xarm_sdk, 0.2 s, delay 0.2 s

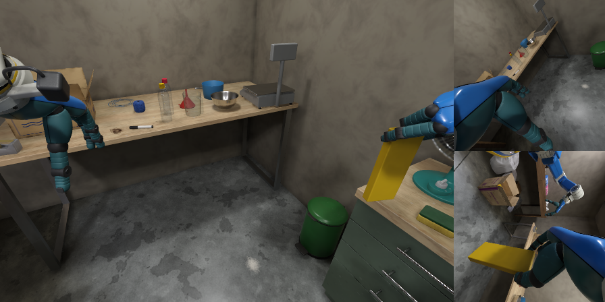R 428 -330 316, 71 0 -71, 0 100 0, 32, tips 15 14 124, 16 78 126, 6 45 63. L 460 191 283, 0 0 -100, -100 0 0, 96, tips 15 12 123, 21 -106 124, 4 -106 125. Base. Head -6 31. Camera 142 -11 482, 85 -8 -52, -10 -100 0
right.set_servo_cartesian([427.6, -329.6, 316.0, -179.7, 45.1, -179.9])
right.set_gripper_position(285)
right.move_thumb(15.4, 14.5, 124.2)
right.move_index(15.9, 78.5, 125.6)
right.move_middle(6.1, 44.8, 63.0)
left.set_servo_cartesian([459.9, 191.0, 282.6, 179.9, 0.1, -89.9])
left.set_gripper_position(850)
left.move_thumb(15.2, 12.0, 123.1)
left.move_index(21.2, -105.7, 124.2)
left.move_middle(4.1, -106.2, 125.3)
base.move(0.0, 0.0, 0.0)
head.move(-5.7, 31.5)

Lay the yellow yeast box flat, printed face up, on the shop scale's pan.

right.set_servo_cartesian([427.7, -329.4, 316.3, -179.6, 45.1, -179.8])
right.set_gripper_position(149)
right.move_thumb(16.3, 34.7, 120.5)
right.move_index(17.5, 57.6, 121.7)
right.move_middle(6.2, 44.9, 63.0)
left.set_servo_cartesian([460.1, 191.3, 282.5, 179.9, 0.1, -89.9])
base.move(121.8, 8.3, 2.1)
